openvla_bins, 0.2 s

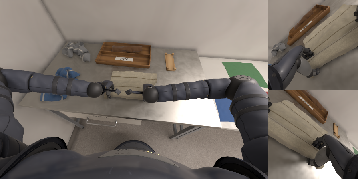R 69 39 671, 0 54 84, 11 -84 54, 47, tips 15 13 125, 21 74 125, 4 75 125, -12 75 122, -27 75 109. L -152 20 685, 0 54 84, -11 84 -53, 44, tips 15 -15 125, 21 -74 126, 4 -74 126, -12 -75 121, -28 -75 109. Base. Head 6 57. Camera 1466, 0 -54 -84

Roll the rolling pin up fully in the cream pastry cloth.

128 128 128 128 128 128 101 128 131 128 128 126 128 128 126 128 128 126 128 128 126 128 128 128 128 128 128 128 65 128 125 128 128 132 128 128 130 128 128 130 128 128 130 128 128 128 128 128 128
